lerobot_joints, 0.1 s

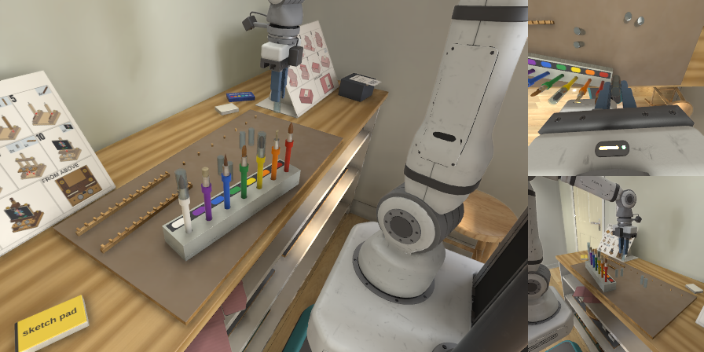R joints 20 -1 111 0 70 -23, 428 -136 225, 1 0 -100, 5 -100 0, 18. Torso joints 345. Base. Camera 111 499 502, 38 -71 -59, -86 -50 5
{"j1.pos": 20.2, "j2.pos": -1.3, "j3.pos": 110.7, "j4.pos": -0.1, "j5.pos": 70.2, "j6.pos": -23.1, "grip.pos": 16, "t1.pos": 344.6, "forward.pos": 0.0, "left.pos": 0.0, "turn_left.pos": 0.0}

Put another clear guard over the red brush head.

{"j1.pos": 17.5, "j2.pos": -8.5, "j3.pos": 114.9, "j4.pos": 0.1, "j5.pos": 73.6, "j6.pos": -20.5, "grip.pos": 14, "t1.pos": 344.6, "forward.pos": 0.1, "left.pos": 0.0, "turn_left.pos": 0.0}
